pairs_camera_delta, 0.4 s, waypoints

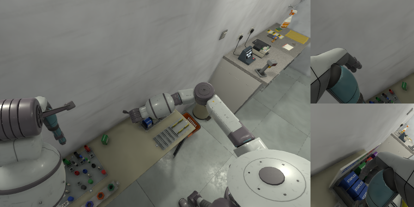R -93 119 1242, -5 58 81, 51 -68 52, 57, tips 21 19 153, 34 96 154, 9 97 154. L -356 74 544, -8 59 81, 63 66 -41, 119, tips 21 14 152, 30 -130 154, 6 -130 154. Base. Camera 1197, 8 -59 -81

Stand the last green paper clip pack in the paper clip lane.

R: position x=-133 y=+51 z=-52 rotation rx=+1.1 ry=-6.7 rz=-7.9 grip=-1 thumb thumb_x=+0 thumb_y=+0 thumb_z=+0 middle middle_x=+0 middle_y=+0 middle_z=+0 | L: position x=+0 y=+0 z=+0 rotation rx=+0.1 ry=+0.0 rz=+0.0 | base forward=+0 left=+0 turn_left=+0.0
